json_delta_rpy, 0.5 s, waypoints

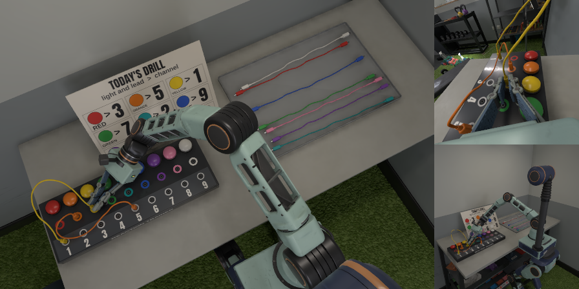R 456 453 69, -29 82 -49, 94 35 1, 11. Base. Camera 88 214 1178, 31 -15 -94, -45 -89 -1

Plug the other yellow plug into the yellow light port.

{"arm": {"position": {"x": -0.1, "y": 0.1, "z": 0.0}, "rotation": {"roll": -0.5, "pitch": 0.1, "yaw": -0.1}, "grip": 0.19}, "base": {"forward": 0.0, "left": -0.1, "turn_left": 0.0}}
